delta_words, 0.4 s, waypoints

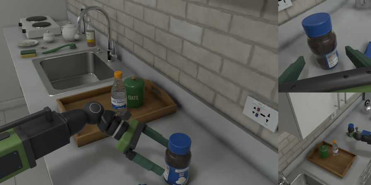R 81 550 533, 85 47 -23, -26 0 -97, 110. Camera 636, 1 51 86, 100 -1 0

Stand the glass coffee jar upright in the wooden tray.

R right 55 near 15 tipaway 0 open 1
